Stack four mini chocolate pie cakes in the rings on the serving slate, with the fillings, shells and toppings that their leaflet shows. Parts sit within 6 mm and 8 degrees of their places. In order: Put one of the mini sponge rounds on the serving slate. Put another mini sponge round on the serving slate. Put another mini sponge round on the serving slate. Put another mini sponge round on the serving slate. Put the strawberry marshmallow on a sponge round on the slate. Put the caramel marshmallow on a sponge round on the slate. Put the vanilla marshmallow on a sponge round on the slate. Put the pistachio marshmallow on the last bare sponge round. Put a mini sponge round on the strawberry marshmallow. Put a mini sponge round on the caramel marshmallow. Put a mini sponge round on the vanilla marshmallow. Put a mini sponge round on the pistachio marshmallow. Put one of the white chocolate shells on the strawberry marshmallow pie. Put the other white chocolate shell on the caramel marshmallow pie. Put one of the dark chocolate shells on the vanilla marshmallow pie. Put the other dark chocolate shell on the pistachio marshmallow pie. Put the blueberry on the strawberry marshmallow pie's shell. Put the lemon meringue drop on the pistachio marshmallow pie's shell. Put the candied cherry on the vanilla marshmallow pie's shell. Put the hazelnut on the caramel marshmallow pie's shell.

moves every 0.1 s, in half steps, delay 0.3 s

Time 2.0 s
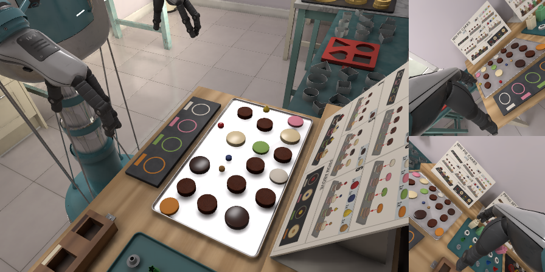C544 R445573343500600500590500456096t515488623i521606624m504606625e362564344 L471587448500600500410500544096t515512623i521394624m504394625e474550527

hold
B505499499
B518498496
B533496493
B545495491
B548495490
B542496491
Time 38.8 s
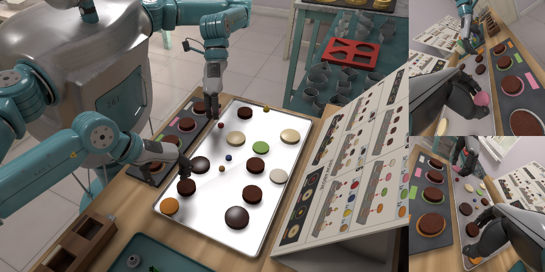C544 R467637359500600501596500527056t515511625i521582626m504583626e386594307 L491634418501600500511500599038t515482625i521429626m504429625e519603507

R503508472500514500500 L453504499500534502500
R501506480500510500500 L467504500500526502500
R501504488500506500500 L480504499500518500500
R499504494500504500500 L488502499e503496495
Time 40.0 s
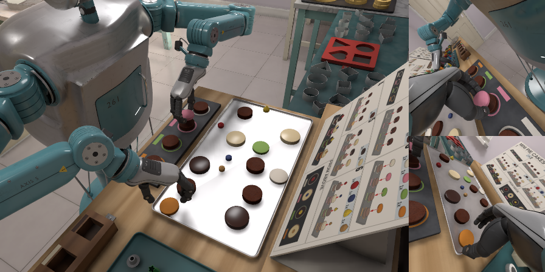C544 R468640349500600500599500511056t515511625i521582626m504583626e382594307 L475636418500600500547500588038t515482624i521429626m504429625e521605500

R522524503
R502518500
R502512500
R508506502
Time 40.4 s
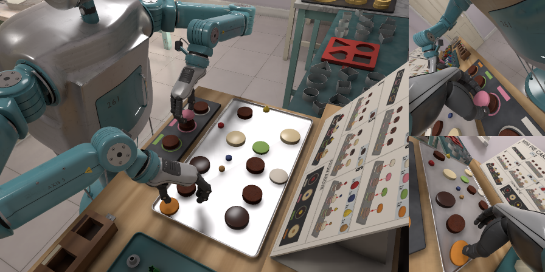C544 R478643350499600500599501511056t515511625i521582626m504583626e393597307 L475636418500600500547500588038t515482624i521429626m504429625e521605500

R510504502
R511502505
R511500505t500502500
R508496502
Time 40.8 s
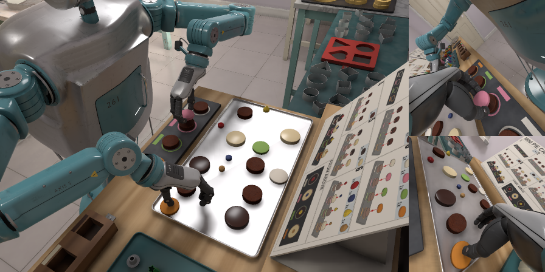C544 R479645350500600500599500511057t515510625i521582626m504583626e394597307 L475636418500600500547500588038t515482624i521429626m504429625e521605500

R502492500
R500480500
R492472498
R462478495
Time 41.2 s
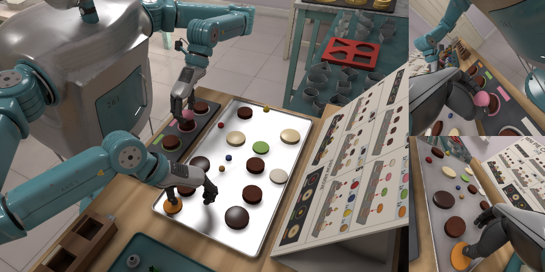C544 R481644351500600500599500511056t515511625i521582626m504583626e396597307 L475636418500600500547500588038t515482624i521429626m504429625e521605500

R434490492
R446496495
R478498499
hold
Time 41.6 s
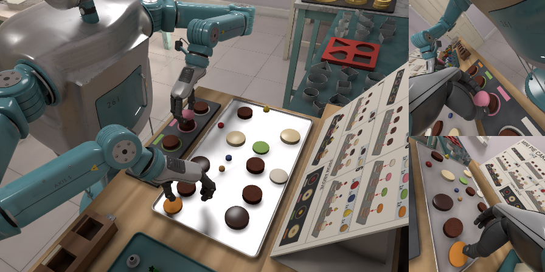C544 R476640350500600500599500511056t515512625i521582626m504583626e388595307 L475636418500600500547501588038t515482624i521429626m504429625e521605500

R500500500
hold
hold
hold
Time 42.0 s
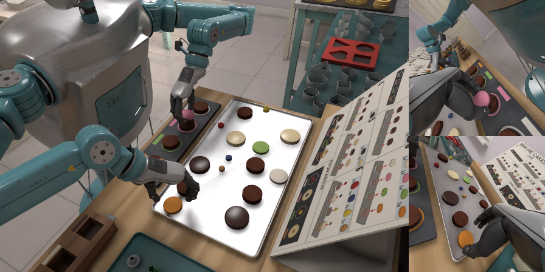C544 R471640350500600500599500511056t515512625i521582626m504583626e385595307 L475636418500600500547500588038t515482624i521429626m504429625e521605500

R498510500 L500516502
R494520499 L498530501
R496528499 L498530500
R498530500 L498520500
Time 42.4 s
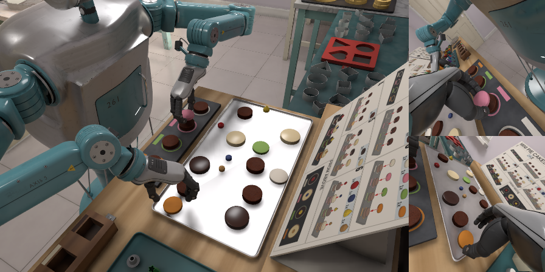C544 R470640350500600500599500511056t515512625i521582626m504583626e385595307 L475637418500600500547500588038t515482624i521429626m504429625e520605500

R500528500 L500510500
R500520500
hold
hold
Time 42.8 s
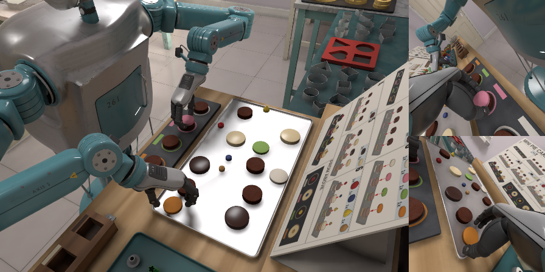C544 R470646350500600500599500511056t515512625i521582626m504583626e384597307 L475641418500600500547500588038t515482624i521429626m504429625e520608501

Rt500502500i500498500m500497500 Lt500499500i500501500m500501500
R500502500t500505500i500496500m500495500 Li500501500m500501500
R500502500500498500500t500504500 Lt500501500i500499500m500499500
Rt500504500i500495500m500495500 Lt500501500i500498500m500498500
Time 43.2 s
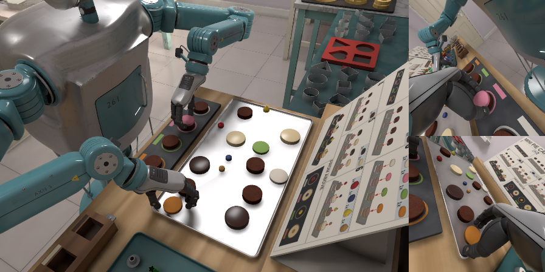C544 R470647350500600500599500511055t515512625i521582626m504582625e384597307 L475641418500600500547500588038t515482624i521429626m504429625e520608501

Rt500504500i500494500m500495500 L500502500500498498500t500502500i500497500m500497500
Rt500505500i500494500 Lt500503500i500497500m500497500
R500502500500498500500 Lt500506500i500493500m500493500
R500498500t500501500 L500496500t500506500i500491500m500491500
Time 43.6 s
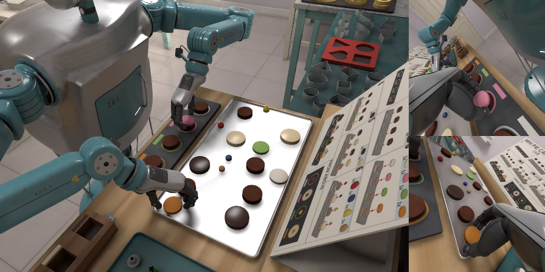C544 R470647350500600500599500512047t515515625i521577626m504576625e384597307 L475641418500600500547500588041t515483624i521427626m504427625e520608501

R500484500t500505499i500496499m500498499 L500480500t500503500m500493500
R500468500t500507499i500495499m500497499 L502466499
R498466501500496500500 L511468490i500499500
R497474505500490500500t501507499i500495499m500497500 L523476481500502500500
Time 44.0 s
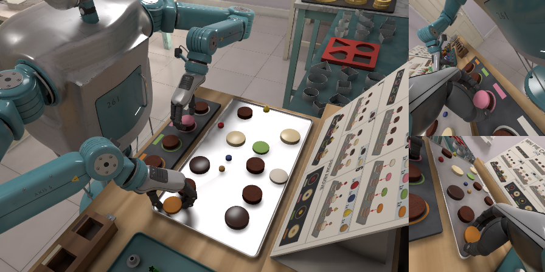C544 R470646350500600500599500513042t515517625i521573626m505574625e384597307 L475640418501600500546500589056t515489624i521418626m504418625e520607501

R495478511500480500500 L539484468
R491476520500472500500e500484500 L556486456
R485476529500466500500 L569490443
R480478538500464500500 L579494437500500500500
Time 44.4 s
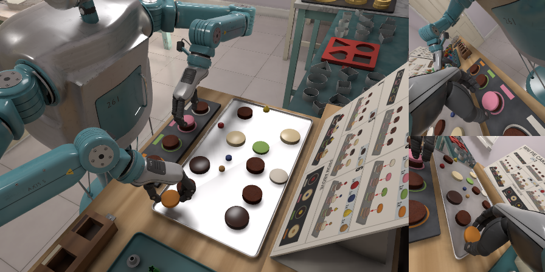C544 R469640351500600500598500520039t515518624i521572625m505572625e384595307 L479635414500600500547500588057t515489624i521417626m504418625e521604498

R477484544500464500500 L584496434
R477488546500464500500 L586498432
R477492546500464502500 L584502432e500490440
R477494544500464502500t500504500 L584504432e497488436
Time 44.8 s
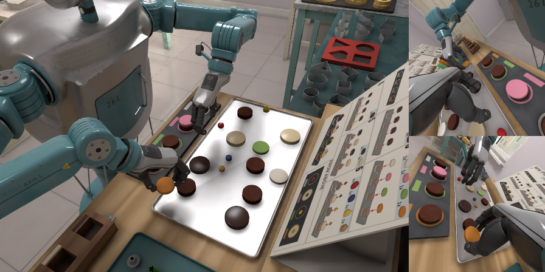C544 R466635359501600500590500544038t515519624i521571625m505572625e385593307 L495633401500600500547500588057t515489624i521417626m504418625e522604489

R477496546502462500500i499497500 L585508430e494490431
R477500546502462500500t500503500 L584510432e489490425
R477502546502464500500i500498500 L584514432
R479504544500464500500t500502500i500499500m499500500 L584516434
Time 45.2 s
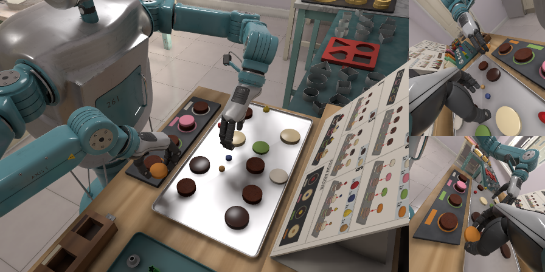C544 R461634368500600500575500566037t515519624i521571625m505571625e388593307 L512634387499600500548500588057t515489624i521417626m504418625e521602475

R480506538500468500500t500501500 L571520443
R484508531500472500500 L556520454
R489506522500480500500 L538516470
R493504513502488500500t500501500i500499500 L523510483
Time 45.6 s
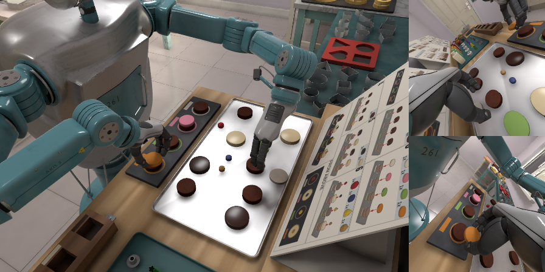C544 R456635377500600500556500583038t515519625i521571626m504571625e394594307 L529637373499600500548500588057t515489624i521417626m504418625e515599457

L511506490
R500502502
Rt500501500 L502502499
Rm501501500
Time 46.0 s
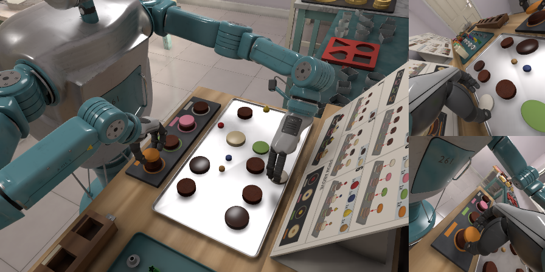C544 R455636381500600500547500588038t515518625i521572626m504571625e396595307 L534639369500600500547500588057t515489624i521417626m504418625e511597448

hold
hold
R500514500i500499500 L500520500
R500528502 L500540500
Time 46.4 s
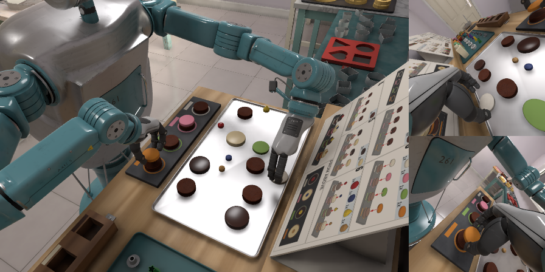C544 R455636381500600500547500588039t515518625i521572626m504572625e396595307 L534640369500600500547500588057t515489624i521417626m504418625e510597448

R500530502 L500542500
R500520500 L500528500
R500510500498500500500
L500504500
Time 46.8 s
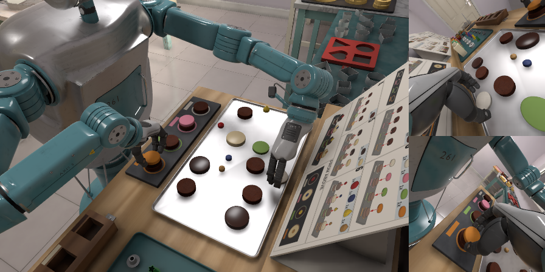C544 R455640381500600501547500588039t515518625i521572626m504572625e396597307 L534646369500600500547500588057t515489624i521417626m504418625e510600447

hold
R500500500 Li500500499
hold
Rt500501500i500499500 Lt500495500i500505500m500505500
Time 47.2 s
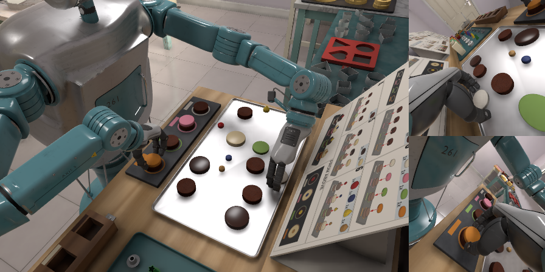C544 R455641381500600500547500588039t515518625i521572626m504572625e396597307 L534647369500600500547500588056t515489624i521418625m504418625e510601447

Rt500501500i500499500
Rt500499500i500501500m500501500 L500500500t500495500i500505500m500505500
R502500500500502500500t500498500i500502500m500502500 Lt500496500i500505500m500505500
Rt500497500i500503500m500503500 Lt500496500i500505500m500505500
R500500500t500497500i500503500m500504500 L500500502500498500500t500496500i500504500
Rt500493500i500510500m500508500 Lt500501500i500501500m501500500
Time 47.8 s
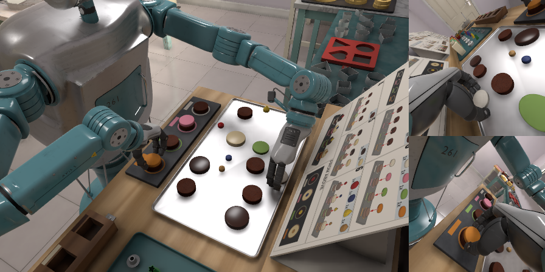C544 R455641381500600500548500588040t515517625i521572626m504573625e396597307 L534647369500600500547500588047t515484624i521422625m504423625e510601447

R500500500500502500500t500496500i500508500 Lt500496500i500502500m500501500
R500490500e502488500 L502492500t501494499i500503499m500501499
R500472500i500501499 L502474500
R508464502 L500460502t500493499i500505499m500504499
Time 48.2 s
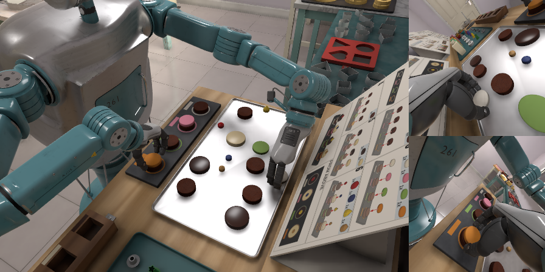C544 R455641381500600500548500588052t515512625i521580626m504579625e396597307 L534647369500600500547500589043t515483624i521425625m504426625e510601448

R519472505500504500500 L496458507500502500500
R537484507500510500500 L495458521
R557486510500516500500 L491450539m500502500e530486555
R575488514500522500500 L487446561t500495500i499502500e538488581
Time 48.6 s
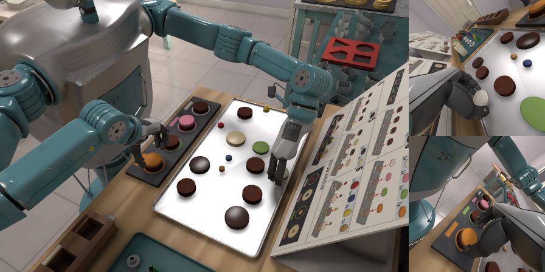C544 R456636381500600500549500587056t515511625i521582625m504582625e398594307 L534641369500600500547500589039t515481624i521427625m504427625e511599449

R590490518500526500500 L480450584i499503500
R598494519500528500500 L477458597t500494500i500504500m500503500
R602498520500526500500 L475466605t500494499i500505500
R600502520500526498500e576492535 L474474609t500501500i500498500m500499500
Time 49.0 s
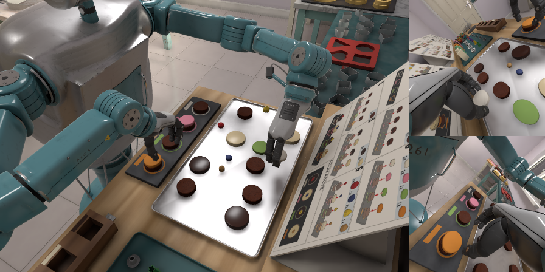C544 R469633383500600500560500580056t515511625i521582625m504582625e411593310 L532631379501600500547500588038t515480624i521427625m504427625e519597465

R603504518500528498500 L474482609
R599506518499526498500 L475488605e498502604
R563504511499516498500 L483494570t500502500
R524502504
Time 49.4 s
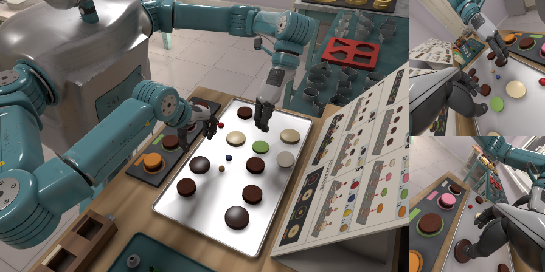C544 R490633387499600500574500567056t515511625i521582625m504582625e428592317 L527624400501600499547500588032t515476624i521430625m504429625e522599488

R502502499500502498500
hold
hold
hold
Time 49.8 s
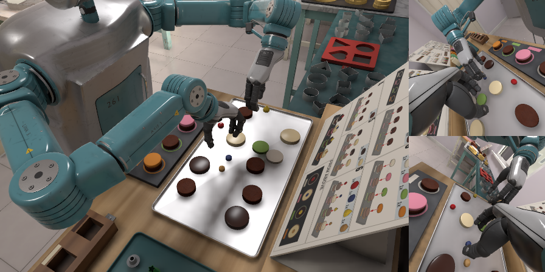C544 R501633389500600500580500560056t515511625i521582625m504582625e434592320 L524623412501600500547500588037t515479624i521427625m504428625e522598497

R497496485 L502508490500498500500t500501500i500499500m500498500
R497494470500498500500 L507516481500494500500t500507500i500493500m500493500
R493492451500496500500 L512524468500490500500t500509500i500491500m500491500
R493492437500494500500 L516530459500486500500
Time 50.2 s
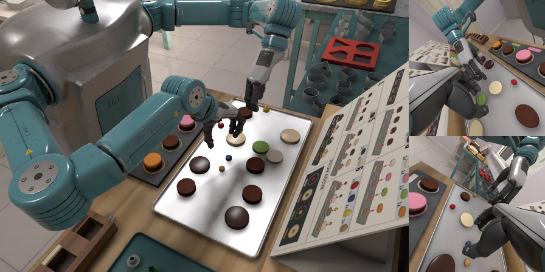C544 R501634389500600500580500559056t515511625i521582625m504582625e433592320 L524623412500600500547500588037t515479624i521427625m504427625e522599496

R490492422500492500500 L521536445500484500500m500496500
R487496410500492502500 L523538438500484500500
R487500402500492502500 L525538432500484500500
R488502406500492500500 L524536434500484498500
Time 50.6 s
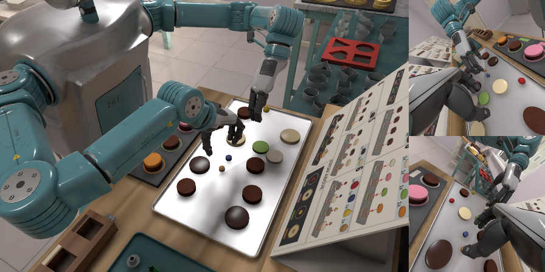C544 R499632378501600500578500562056t515511625i521582625m504582625e425593315 L527629405500600500540500592054t515487624i521419625m504419625e522601490

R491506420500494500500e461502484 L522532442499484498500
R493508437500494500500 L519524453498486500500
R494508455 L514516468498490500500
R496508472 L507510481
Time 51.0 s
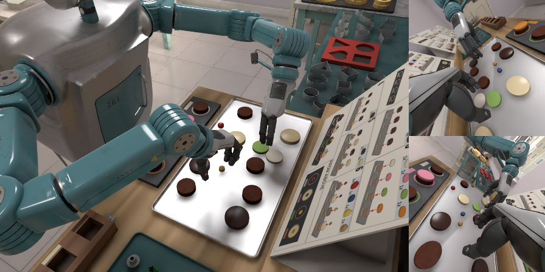C544 R496632359500600500575500566056t515511625i521582625m504582625e415594311 L532636391500600501529499596055t515488624i521418625m504418625e521603478

R499504487 L502504492500498498500
R501502496 L500502498
hold
L500500498
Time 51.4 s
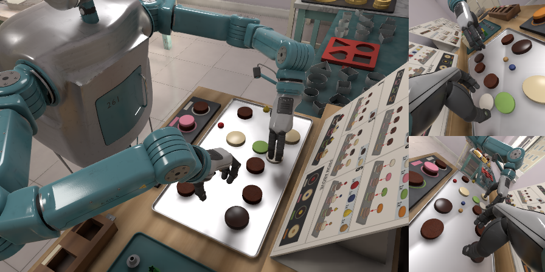C544 R495634350500600500573500568056t515511625i521582625m504582625e412595310 L534640385500600500524500597055t515488624i521418625m504418625e520604474

hold
hold
hold
L500520502
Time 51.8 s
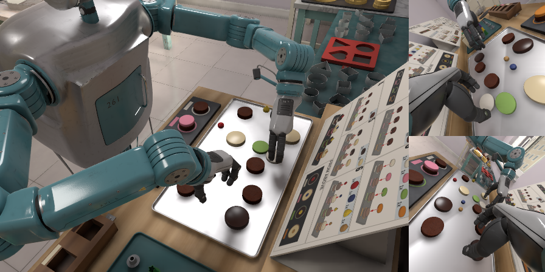C544 R495634350500600500573500568056t515511625i521582625m504582625e412595310 L534640385500600500523500597055t515488624i521418625m504418625e520604474

L501538504498500501500
L501540504
L502526500
L500514500
hold
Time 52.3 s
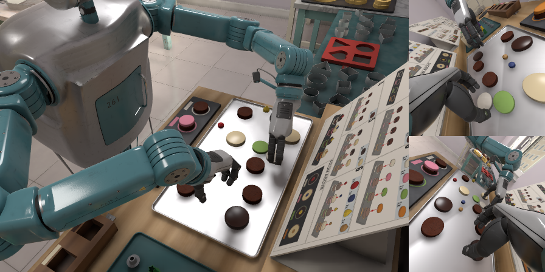C544 R495634350500600500573500568056t515511625i521582625m504582625e412595310 L534645385500600500523501597055t515488624i521418625m504418625e520607475

hold
Lt500496500i500503500m500503500
Lt500494500i500505500m500505500
Li500505500
Lt500495500i500505500m500505500
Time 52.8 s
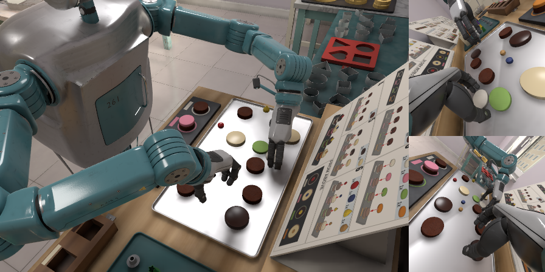C544 R495634350500600500573500568056t515511625i521582625m504582625e412595310 L534647385500600499523501597054t515488624i521419625m504418625e520608475

L500500500500502500500t500496500i500504500m500505500
Lt500496500i500504500
Lt500498500i500501500m500499500
L500498500t501494499i500503499m500500499
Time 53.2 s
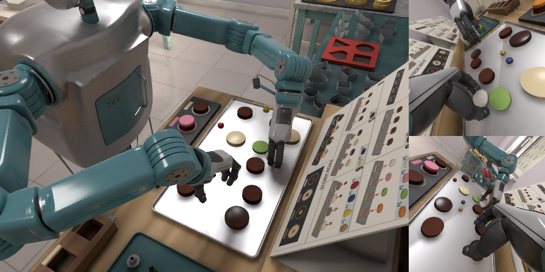C544 R495634350500600500573500568056t515511625i521582625m504582625e412595310 L534647385500600500524501597043t515482624i521425625m504425625e520608475

L500482500e504482499
R500500502 L498466500t501494499i500504500m500503500
R504502509500498500500 L492462506
R512504519 L484470517t500495500i500505500
R522506530 L472476532500504500500t500494499i500505499
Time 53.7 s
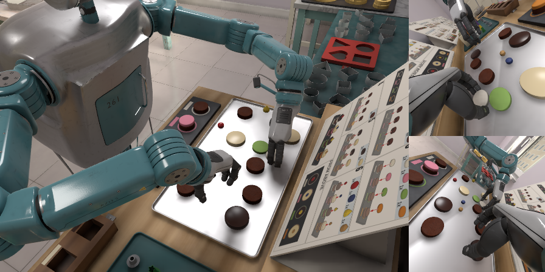C544 R495634350500600500573500568056t515511625i521582625m504582625e412595310 L534645385500600499524501597040t515480624i521426625m504425625e520605475

R529508540500498500500 L457476543500508500500i500505499m500503499
R535508550 L443478556500510500500
R542506557500498500500 L435482567502510500500
R543506562500498500500e557496528 L431486574501510502500
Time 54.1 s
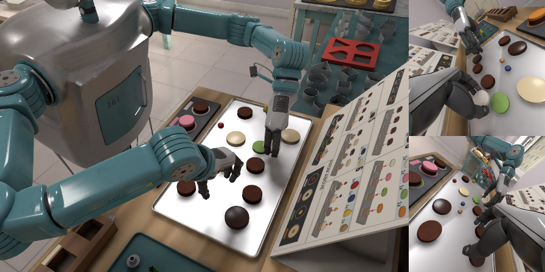C544 R498635355500600500573500569056t515511625i521582625m504582625e418596312 L530638390500600499526501597038t515480624i521427625m504426625e521604482

R543506562500498500500e556494532 L429490573500510502500e495496573
R543506562500498500500e555498536 L429494571500510502500
R543504562500496498500e553500537 L427496571501510502500
R543506562 L427498573501512502500
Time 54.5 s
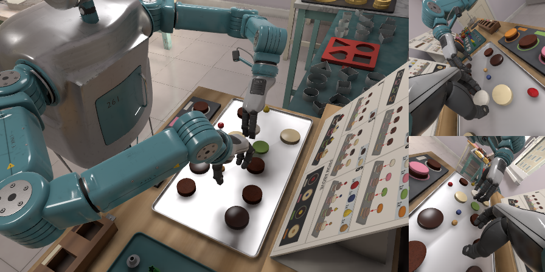C544 R507636367499600500571501570056t515511625i521582625m504582625e429595318 L517635404500600499532500595037t515480624i521427625m504427625e521604497

R543506560 L429500573502512500500
R543506562500498500500 L429502573502510500500
R541506559 L429506571501510502500
R537508552500498498500 L440508562500510502500
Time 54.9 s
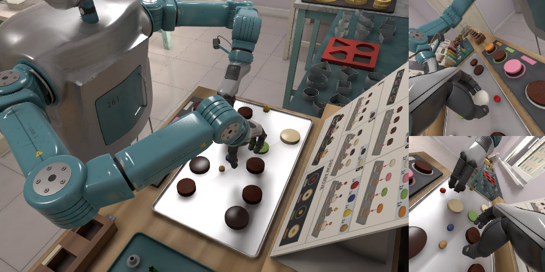C544 R516637379499600500570500571056t515511625i521582625m504582625e441596326 L502634419500600499540501592037t515479624i521428625m504427625e518603511

R529508542500498498500 L451506548500508502500
R518506527 L468504531
R511504515 L479504520501504502500
R506504508 L491504510
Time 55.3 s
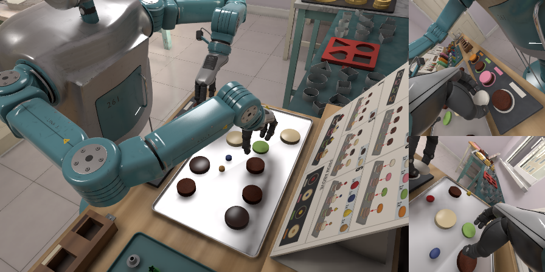C544 R524639391499600500569500572056t515511625i521582625m504582625e449597335 L489635433500600499545501589036t515479624i521428625m504427625e513603523

L497502503
hold
hold
R500520500 L500514500
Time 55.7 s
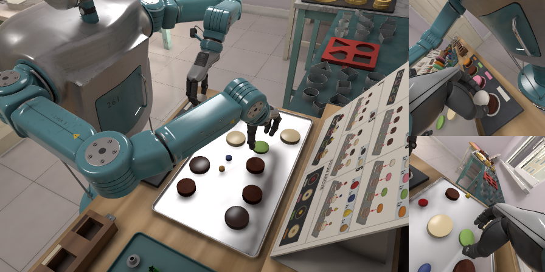C544 R526640394500600500569500573056t515511625i521582625m504582625e451597338 L485636437500600500547501588036t515479624i521428625m504428625e512603525

R502540500e500512502 L500528502500500498500
R502542500e500514502 L500530502
R502526500 L500520502t499495500
R500514500 L500510500
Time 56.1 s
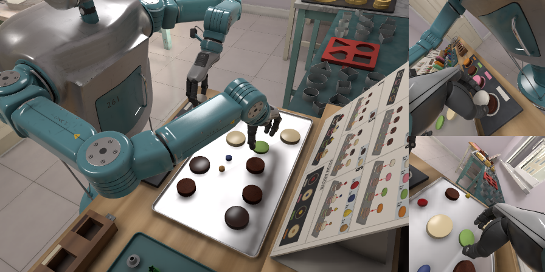C544 R526642394500600500569500573056t515511625i521582625m504582625e451599338 L485638437499600500548501588036t515479624i521428625m504428625e512604526

hold
Lm500502500
Rt500501499 Lt500497499
Li500502500m500501500
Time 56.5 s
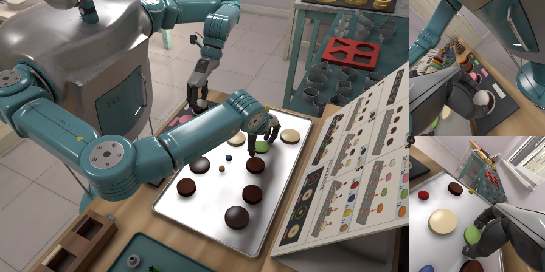C544 R527647394500600500569500573056t515511625i521582625m504582625e451600338 L485641437500600500548500588036t514479624i521428625m504428625e511605526

Rt500505500i500495500m500495500 Lt500499500i500501500
R500500498t500505500 Lt500499500i500499500m500499500
R500500498498498500500t500505500i500495500 L500500500500498500500t500501500
R500500500t500504500i500495500m500495500 Lt500501500i500498500m500498500
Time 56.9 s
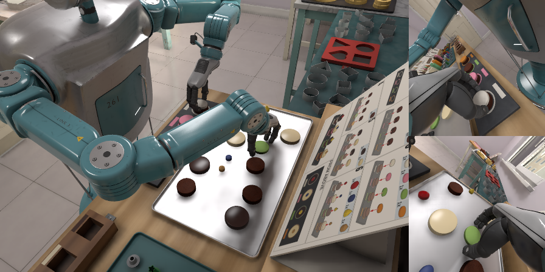C544 R527647394500600500569500573055t515512624i521582625m504582625e451600338 L485641437500600500548500588036t514479624i521428625m504428625e511605526

Rt500504500m500495500 Lt500502500i500498500m500497500
Rt500504500i500496500 Lt500503500i500497500m500497500
Rt500501500i500499500m499500500 L500500500500498500500t501508500i500492500m500492500
R500500500500498500500t500504500i500498500 Lt501508500i500492500
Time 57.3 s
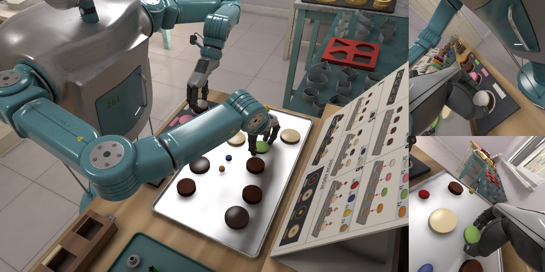C544 R527647394500600500568500573044t515517624i521576625m505575625e451600338 L485641437500600500547500588040t514481624i521426625m504426625e511605526

R500490500t500506499i500497499m500499499 L500490500m500494500
R500474500t500507499i500495499m500497499 L500472500
R494462501 L502466500i500499500
R484464500500502500500 L508472500500502500500
